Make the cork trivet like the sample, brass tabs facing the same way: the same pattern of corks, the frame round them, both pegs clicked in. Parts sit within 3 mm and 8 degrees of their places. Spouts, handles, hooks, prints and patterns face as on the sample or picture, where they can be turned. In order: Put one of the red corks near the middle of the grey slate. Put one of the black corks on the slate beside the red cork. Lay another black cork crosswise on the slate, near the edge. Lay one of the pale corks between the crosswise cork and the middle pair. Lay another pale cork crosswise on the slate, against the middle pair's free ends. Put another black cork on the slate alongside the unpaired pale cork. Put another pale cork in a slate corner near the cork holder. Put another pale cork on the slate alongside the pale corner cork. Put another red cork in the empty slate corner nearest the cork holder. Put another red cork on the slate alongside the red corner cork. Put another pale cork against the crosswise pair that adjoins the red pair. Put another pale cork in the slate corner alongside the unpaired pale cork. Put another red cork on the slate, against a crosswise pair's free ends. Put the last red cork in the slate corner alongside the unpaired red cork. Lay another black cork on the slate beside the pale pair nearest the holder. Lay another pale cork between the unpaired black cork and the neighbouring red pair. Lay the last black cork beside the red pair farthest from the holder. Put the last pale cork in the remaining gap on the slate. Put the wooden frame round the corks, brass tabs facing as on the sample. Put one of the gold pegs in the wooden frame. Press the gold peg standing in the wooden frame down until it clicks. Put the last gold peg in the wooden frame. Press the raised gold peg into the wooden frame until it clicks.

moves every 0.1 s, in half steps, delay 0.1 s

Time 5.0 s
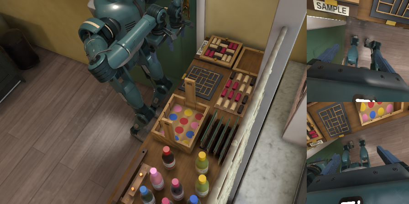C556 R473728473501600501446501416110e422685418 L490776535500600500445500416110e512658567

hold
B501499499
B502496495
B504491489
B507486484
B509482479
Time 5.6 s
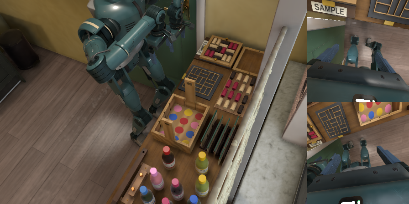C556 R472728469501600500444501417110e418685414 L489776531500600500443500418110e513658560

B511478474
B512475470
B514472467
B515469464
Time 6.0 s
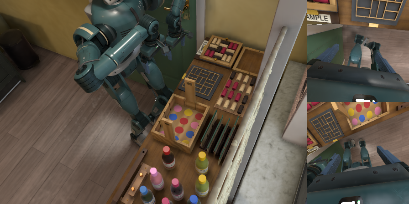C556 R465728456501600500438501421110e409685406 L487776516500600500438500422110e513658546

B516466461
B517464458
B517463457
B517463456
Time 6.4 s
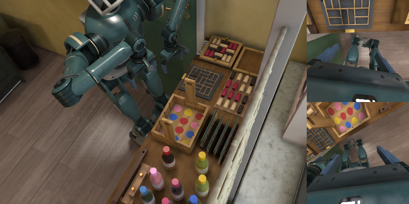C556 R450728432501600500428501431110e385685388 L480776488500600500428500431110e509658511

B518462456
B518462456
B517463457
B516465459
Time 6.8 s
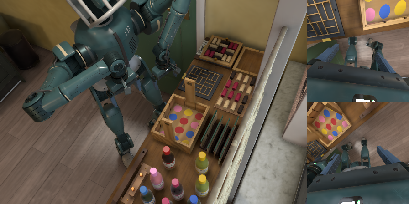C556 R432729410501600500419501441110e361685376 L469776462500600500419500441110e501658481

B516468462
B515470465
B513472467
B511476471
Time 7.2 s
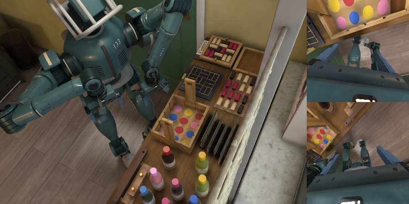C556 R414729394501600500413501451110e341685369 L458776441500600500413500451110e491658457

B510480476
B509483481
B506487485
B504492490
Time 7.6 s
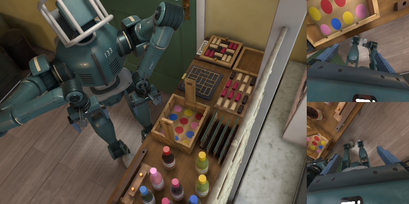C556 R402728385501600500410501457110e329685365 L449776429500600500409500457110e485658444

hold
hold
hold
hold
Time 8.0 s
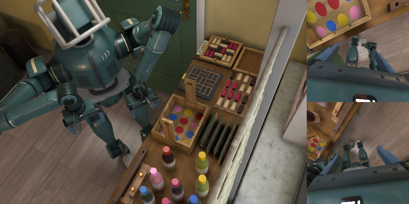C556 R401728384501600500409501458110e328685365 L448776427500600500409500459110e484658442

hold
R500498500 L500496500
R500486500e500486500 L500486500e500486500
R500468500e500468500 L500470500e498470498
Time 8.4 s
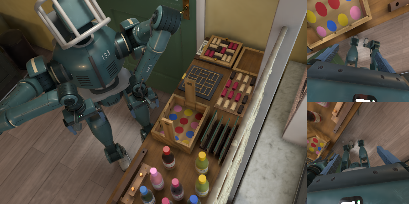C556 R401728384501600500409501458110e328684365 L448775427500600500409500459110e484657443

R500460500e500458500 L500460500e498460498
R500462500e500460500 L500462500e499460496
R500472500e500472500 L500472500e499470496
hold
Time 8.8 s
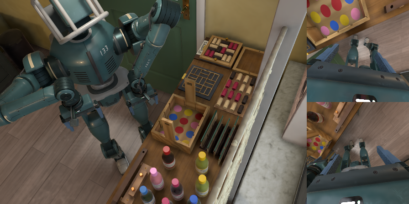C556 R401719384501600500409501458110e328676365 L448767427500600499409500459110e484649442

hold
hold
hold
hold
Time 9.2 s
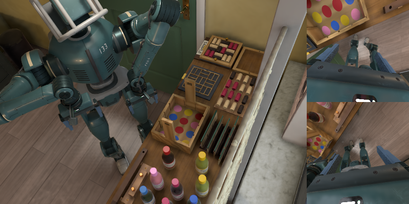C556 R401719384501600500409501458110e328676365 L448767427500600500409500459110e484649442

L506498499500498500500
L515496496500496500460e530510515
L540492493500492500460e575528537
L567488489500488500460e612550566
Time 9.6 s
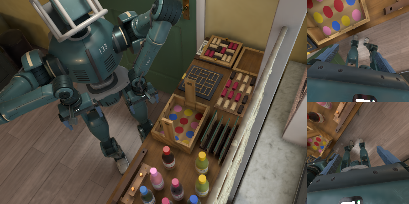C556 R400719384501600500409501458110e328676365 L449766427500600500410500457108e487649444

L590486487500486500460e624568594
L602486487500488498461e609576608
L606486488502488498500e585574608
L607486492502488498500e562570602
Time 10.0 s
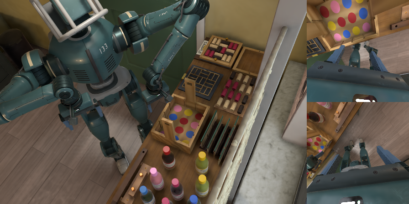C556 R401719384501600500409501458110e328676365 L470763424500600499414500448068e515667470

L606486496500486498500e546572597
L606488500500486498500e537578594
L606490508500486498500e525586588
L605494516500486498500e515584580
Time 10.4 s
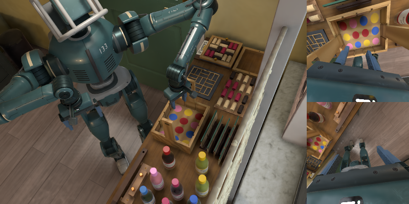C556 R401719384501600500409501458110e328676365 L492760424500600500420499440051e523685491

L603500526500484498500e504574572
L599504535500484498500e496566568
L592510544500484498500e491558563
L587514551502484498500
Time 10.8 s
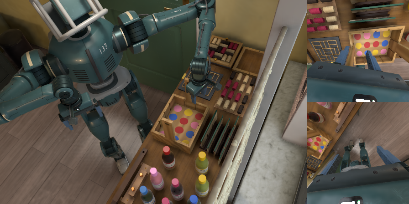C556 R401719384501600500409501458110e328676365 L514760431500600499428499431051e522700507

L581518559500484498500
L574520566500484498500
L569522569500484500500
L565520570500484500500
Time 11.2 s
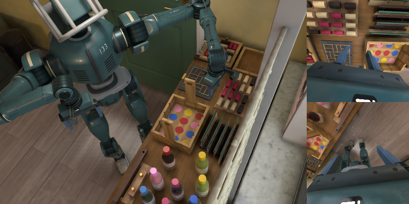C556 R401719384501600500409501458110e328676365 L531764445500600500437500422051e517709520

L560518565502484498500
L553516558502484498500
L542514542500486498500
L528514525500488498500
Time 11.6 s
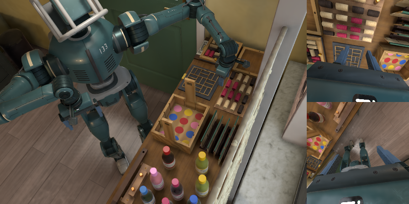C556 R401719384501600500409501458110e328676365 L543768457500600500446500416051e513713526

L516514513
L507514505500496500500
L500510500
L498506500
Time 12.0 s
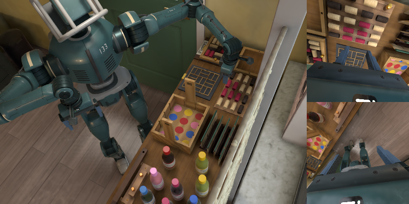C556 R401719384501600500409501458110e328676365 L547772461500600500451500413051e512713527

hold
hold
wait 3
L500506500
L500514500
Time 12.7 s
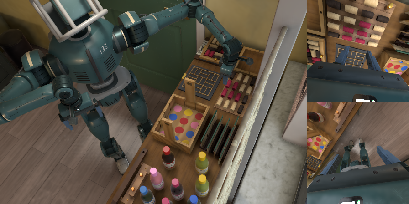C556 R401719384501600500409501458110e328676365 L547772461500600500451500413051e512713528

L498526500
L496540497500502500500
L494554497e508484491
L494560497e513474484
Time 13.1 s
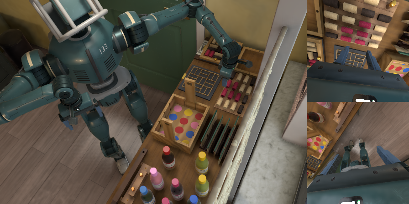C556 R401719384501600500409501458110e328676365 L546779460500600500450500413051e513711526

L494556499500500498500e513476482
L496548499e511486484
L498534498e509492485
L500522498e508494487
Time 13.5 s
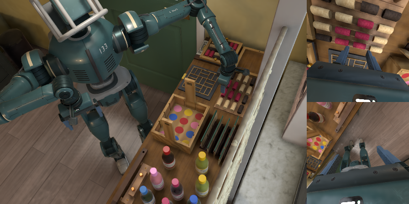C556 R401719384501600500409501458110e328676365 L545790460500600500451500413051e515708523

L500512500
hold
L500500500
hold
hold
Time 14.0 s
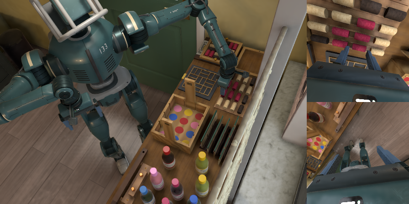C556 R401719384501600500409501458110e328676365 L545793460500600500451500413051e516707522

L496504497
L495508495
L497512495
L498514498
L500512500
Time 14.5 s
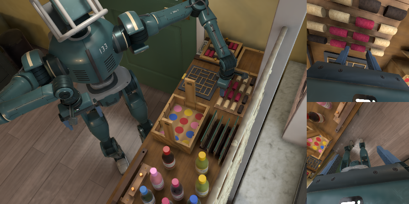C556 R401719384501600500409501458110e328676365 L544795459500600500451500413051e517707520

L500508500
hold
L500502500
L500502500500498500488
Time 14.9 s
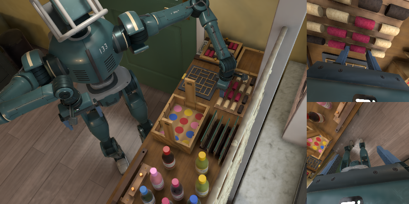C556 R401719384501600500409501458110e328676365 L544797459500600500451500413051e517707519

hold
hold
hold
L500498500500502500493
L500496500500502500504
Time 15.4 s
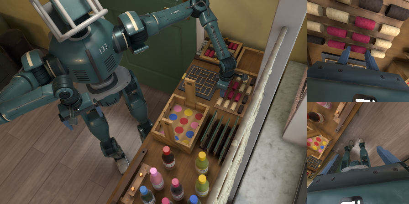C556 R401719384501600500409501458110e328676365 L544797459500600500451500413044e517707519

L500490500500500500500
L500476500
L500464500
L493464505500500502500
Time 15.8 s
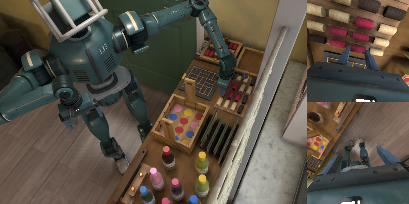C556 R401719384501600500409501458110e328676365 L544793459500600500451500413044e516707521

L483470513498500502500
L468482531496500501500
L453494549495500503500
L438498562495502505500
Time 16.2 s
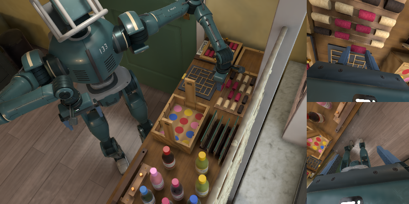C556 R401719384501600500409501458110e328676365 L537788465499600497451497413044e509708532

L431500569e434508574
L436500564495502503500
L446500556
L463502538497500504500
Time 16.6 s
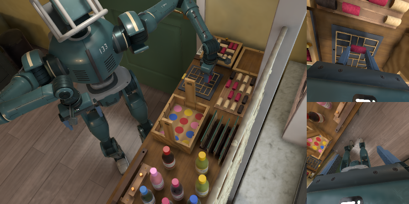C556 R400719384501600500409501458110e328676365 L523788479497600494450493414044e494708546

L478508521497500504500
L490514510
L497516504
L500512500
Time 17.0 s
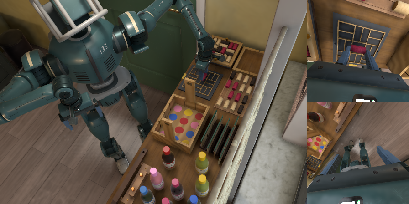C556 R401719384501600500409501458110e328676365 L520790482496600493450491414044e491708549

hold
L500502500
hold
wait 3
L499500496
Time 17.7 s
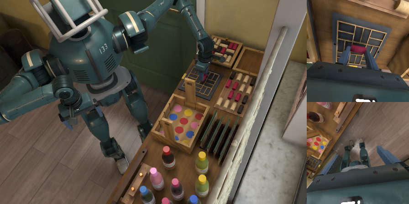C556 R401719384501600500409501458110e328676365 L520791482496600493450491414044e492708548

L495500493e500510498
L495506493e500510500
L496510497e505500497
L498514500e507500493
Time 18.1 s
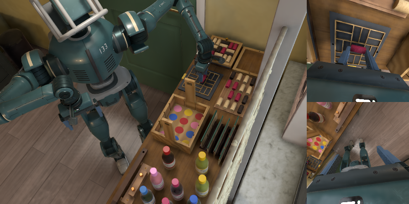C556 R401719384501600500409501458110e328676365 L519792480496600493450491414044e492709548

L500516500
L502514500
L502510502
L500508500
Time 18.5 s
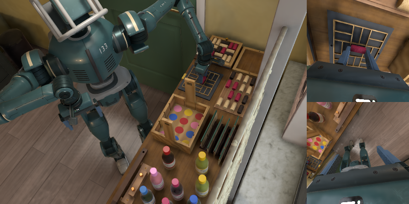C556 R401719384501600500409501458110e328676365 L520795481495600493450491414044e493709547

L500508500
L500506500
L500502500500500500510
L500500500500500500507
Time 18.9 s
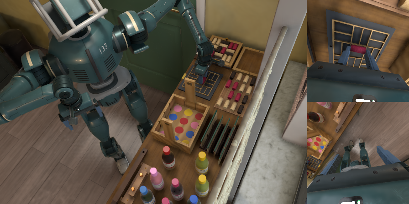C556 R401719384501600500409501458110e328676365 L520796481496600493450491414045e494709546

hold
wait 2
L500496500
L500490500
L502478500
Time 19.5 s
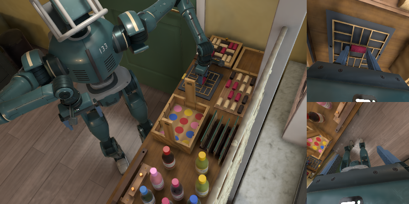C556 R401719384501600500409501458110e328676365 L520796481496600493450491414051e494709547

L506470501
L520476501502500498500
L540486505e510504492
L568494508502500498500e519506485
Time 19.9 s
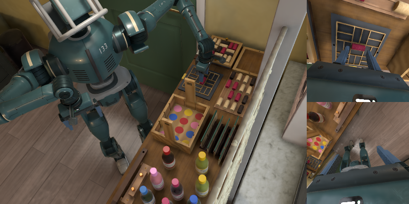C556 R400719384501600500409501458110e328676365 L523791481496600494450493414051e494708547

L590500509505500497500e531506475
L600500511505500497500e538504466
L602500511505498497500e541502460
L595500512505498497500e539500460
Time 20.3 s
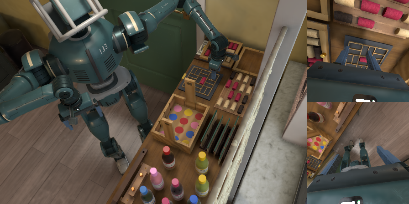C556 R401719384501600500409501458110e328676365 L543790484498600497450496414051e501709540

L585500511505500497500e535500461
L561502509
L536504504503500496500
L516510503
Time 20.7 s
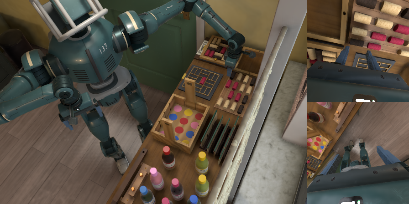C556 R401719384501600500409501458110e328676365 L559791486499600499450499413051e508709534

L506514503
L502512502
L500506500
hold
